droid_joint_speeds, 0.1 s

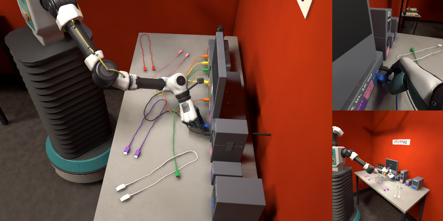R joints -3 54 64 6 -66 143, 302 -783 39, 41 -38 -83, -68 -73 0, 6, tips 15 32 124, 16 61 126, 7 45 63, -10 43 56, -22 42 51. Torso joints 366. Base. Camera -367 -1384 1089, 42 54 -73, 79 -61 0

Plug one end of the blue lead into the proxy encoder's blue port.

[0.09, -0.03, -0.06, -0.03, 0.00, -0.05, 1.00, 0.000, 0.000, 0.000, 0.000, 0.000, 0.000, 0.000, 0.000, 0.000, 0.000, 0.000, 0.000, 0.000, 0.000, 0.000, 0.000, 0.000, 0.000, 0.00]
